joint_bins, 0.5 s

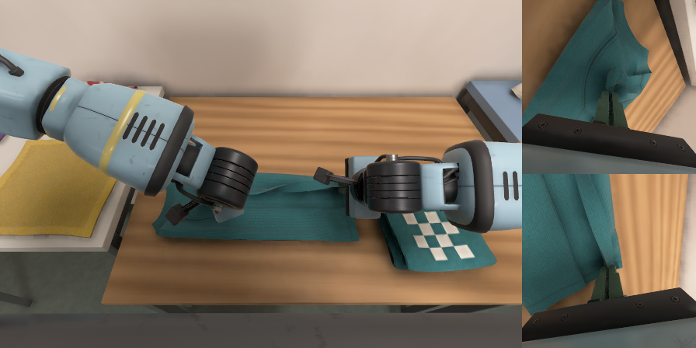R joints 106 47 -106 124 37 -72 1, 493 -188 36, 54 1 -84, 84 0 54, 3. L joints 124 14 -122 113 -116 79 40, 468 99 44, 41 26 -88, 81 35 48, 4. Torso joints 418. Base. Head 0 54. Camera 181 0 516, 59 0 -81, 0 -100 0

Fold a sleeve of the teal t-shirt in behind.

123 129 126 133 113 125 136 10 124 129 126 137 115 131 149 13 127 128 128 128 128 128
